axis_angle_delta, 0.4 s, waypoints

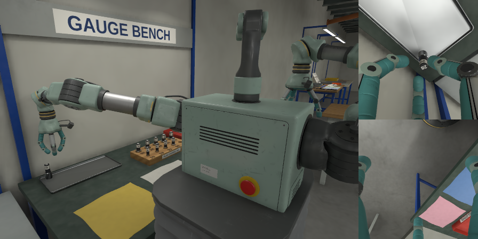R 452 -21 1181, 0 0 -100, 0 100 0, 142, tips 0 -82 147, 71 41 147, -71 41 147. L -185 784 993, 1 0 -100, -27 -96 0, 33, tips 0 25 147, 21 -12 147, -21 -12 147. Base. Camera -482 -213 1372, 73 63 -26, 65 -76 0

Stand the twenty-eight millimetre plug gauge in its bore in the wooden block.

right position: 0.0 0.0 0.0; rotation: -0.86 0.51 0.02 0.1
left position: -3.4 1.7 -3.2; rotation: 0.26 0.91 0.31 0.5; gripper: 3.3; thumb: 0.0 0.0 0.0; index: 0.0 0.0 0.0; middle: 0.0 0.0 0.0
base: 0.0 0.0 0.0
